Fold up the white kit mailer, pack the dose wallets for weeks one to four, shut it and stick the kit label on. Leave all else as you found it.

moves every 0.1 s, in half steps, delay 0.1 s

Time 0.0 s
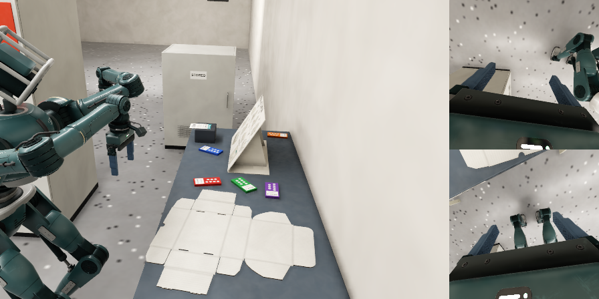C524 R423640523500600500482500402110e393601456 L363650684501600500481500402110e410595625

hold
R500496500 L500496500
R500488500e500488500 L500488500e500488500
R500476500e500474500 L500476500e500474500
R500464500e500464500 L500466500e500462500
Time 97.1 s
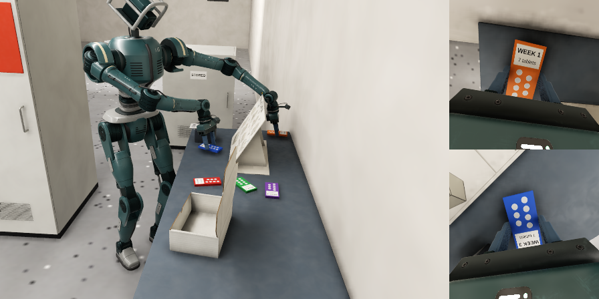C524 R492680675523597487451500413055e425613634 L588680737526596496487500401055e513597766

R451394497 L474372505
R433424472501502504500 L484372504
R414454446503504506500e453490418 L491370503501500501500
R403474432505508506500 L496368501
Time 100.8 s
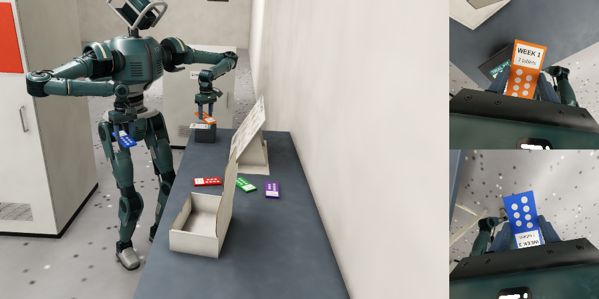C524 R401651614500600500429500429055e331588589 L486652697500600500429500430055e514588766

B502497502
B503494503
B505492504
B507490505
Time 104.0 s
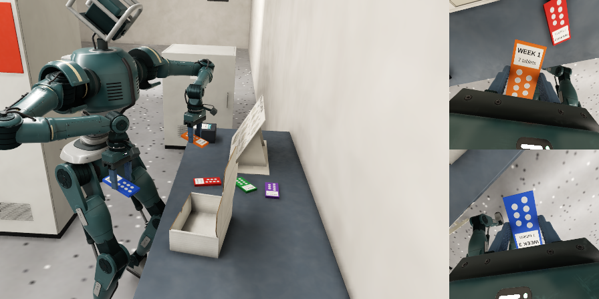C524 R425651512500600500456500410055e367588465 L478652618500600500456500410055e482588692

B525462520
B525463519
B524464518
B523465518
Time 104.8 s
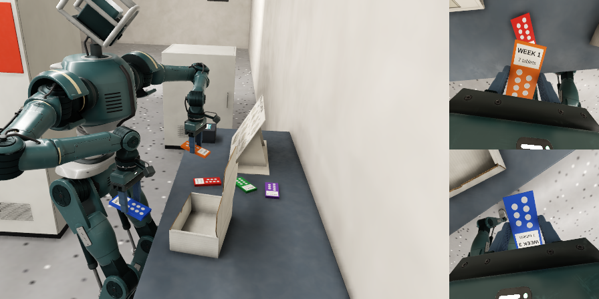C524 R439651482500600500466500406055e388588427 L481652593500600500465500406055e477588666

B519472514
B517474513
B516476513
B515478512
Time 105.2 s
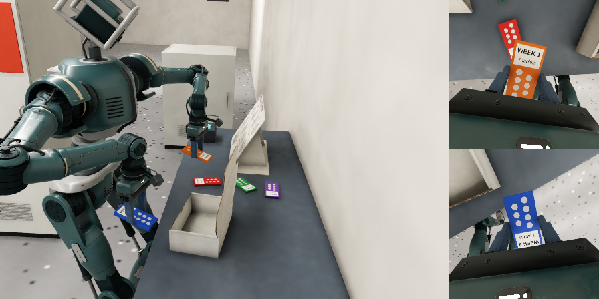C524 R447651468500600500471500404055e398588412 L484652581500600500470500405055e476588655

B513479511
B512481509
B511484508
B509486507
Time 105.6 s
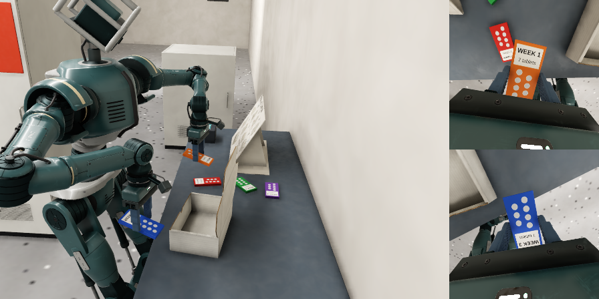C524 R453651459500600500474500403055e405588402 L485652574500600500473500404055e476588647

B507488507
B506490505
B505493504
B504495502
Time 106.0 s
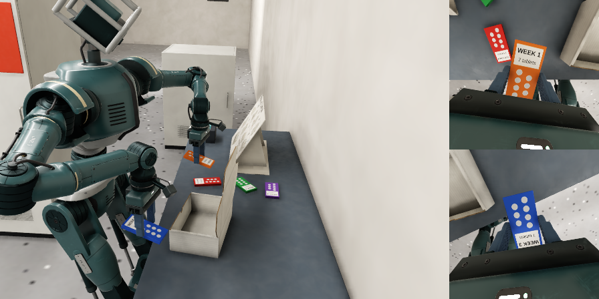C524 R456651455500600500476500403055e410588396 L486652570500600500475500403055e475588643

B502497501
hold
hold
hold
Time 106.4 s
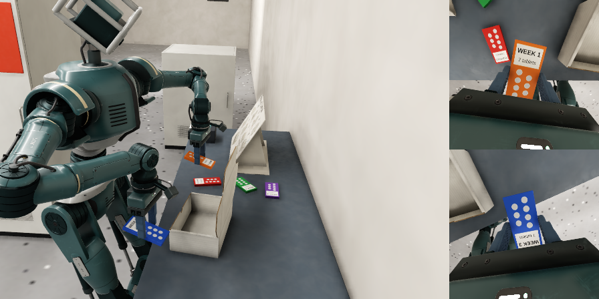C524 R457651453500600500476500403055e411588395 L487652568500600500476500403055e475588642

hold
hold
L503508451499498493500
L509516401496496484500
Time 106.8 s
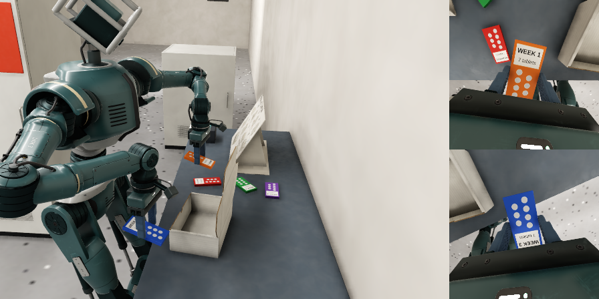C524 R457651453500600500476500403055e411588395 L487652567501600500476500403055e475588642

L511518377496496481500
L508518377495496480500
L508518380495498480500
L509518381494498481500
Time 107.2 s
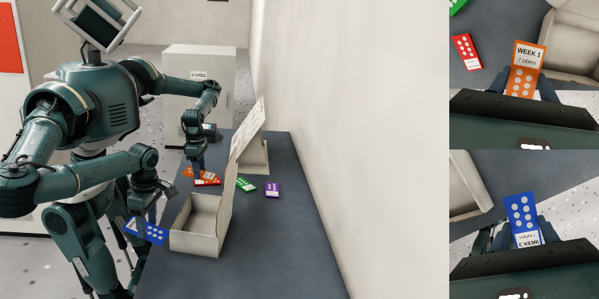C524 R457651453500600500476500403055e411588395 L489656541515599498479501402055e492597620

L512520382493498484500
L518528390496498487500
L531554422
L542584457
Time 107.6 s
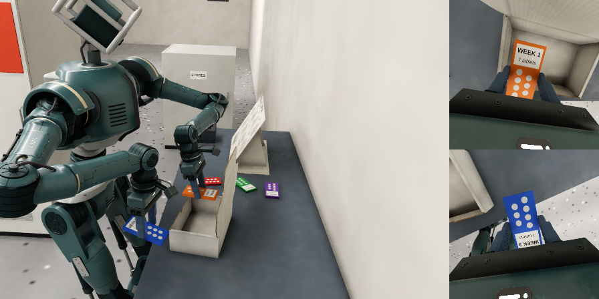C524 R457651453500600500476500403055e411588395 L492662517525597496480501402055e499604594

L539606483497500500500
L526610495
L511582500
L503546503500500500517
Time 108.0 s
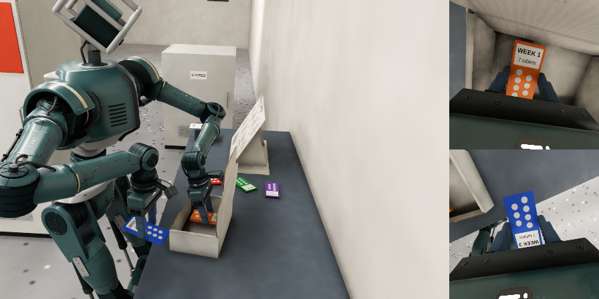C524 R457651453500600500476500403055e411588395 L499684514525597495481500402055e497612588

L501520504
hold
hold
hold
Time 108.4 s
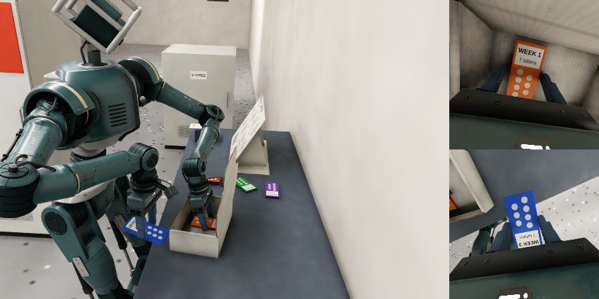C524 R457651453500600500476500403055e411588395 L500687514525597495481500402072e495615588

hold
L497492500
L487450504
R504502507 L477404508
R527508540497498491500 L474388519499492499500
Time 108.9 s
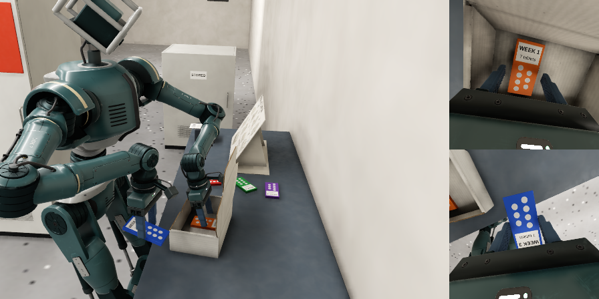C524 R457651453500600500476500403055e411588395 L498680514525597495481500402072e496613589

R551516578496498484500 L476400536499480501500
R565518598496496481500 L487428559496458504500
R566518600496496481500 L498456576494442505500
R565518598495496480500 L503478585494434505500
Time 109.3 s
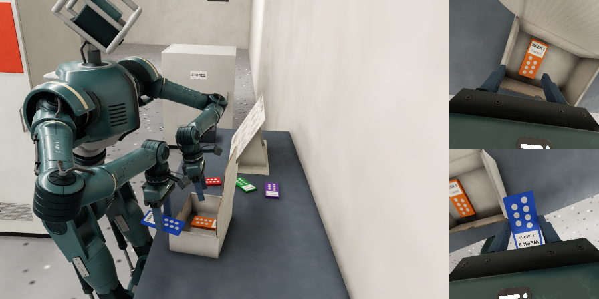C524 R468654469511599498478500402055e429594401 L494661524525597497502497400072e499605596

R565520598496496481500 L506486588493432507500
R566522594498498483500 L506488591493432507500
R567530586498498486500 L506488591494434505500
R565556552 L511490588494434505500
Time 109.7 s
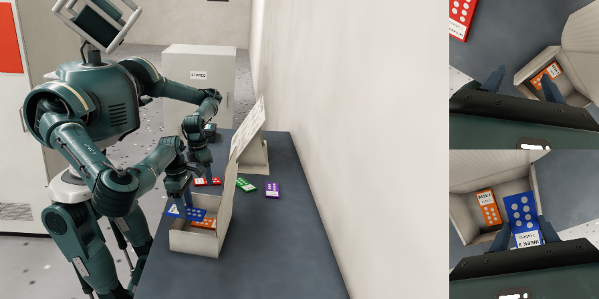C524 R481658487522597495480500402055e450601417 L495658540521598502545493411072e493604613

R558584515 L520494586493434507500
R540606496 L533500579493434507500
R523608492 L547504571494434505500
R509580495 L562508563494434505500
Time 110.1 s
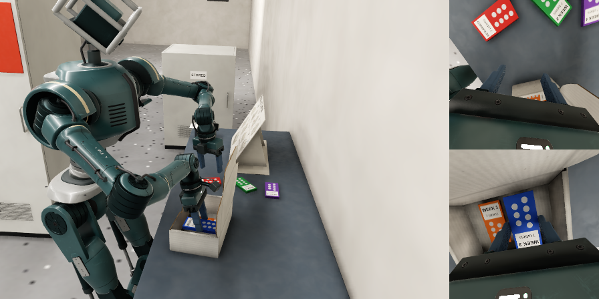C524 R493677494525597495480500402055e455609427 L500657561513599506585492449072e483601630

R502546496501500499517 L570512557494434505500
R499520496 L570514555493434504500
L571514552493434504500
L573512552493434504500
